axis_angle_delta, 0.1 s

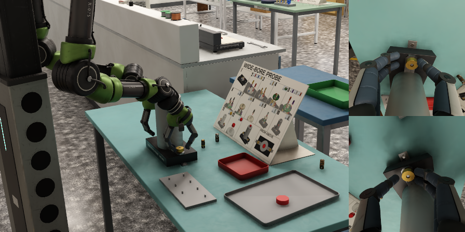R 363 -189 821, 6 10 -99, -87 49 0, 32, tips 0 -25 145, 12 24 146, -12 24 146. L 394 -6 820, -2 -12 -99, 97 -23 1, 36, tips 0 30 146, 12 -23 146, -12 -23 146. Base. Camera -592 -1434 1511, 56 75 -34, 79 -61 -5

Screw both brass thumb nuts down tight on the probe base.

right position: -0.1 -0.2 0.0; rotation: 0.97 -0.26 0.02 0.2; gripper: 3.1; thumb: 0.0 0.0 0.0; index: 0.0 -0.1 0.0; middle: 0.0 0.0 0.0
left position: -0.1 -2.6 -0.1; rotation: -0.93 0.35 -0.11 5.2; gripper: 3.0; thumb: 0.0 -0.6 -0.1; index: 0.0 -0.1 0.0; middle: 0.0 0.0 0.1
base: 0.0 0.0 -0.1
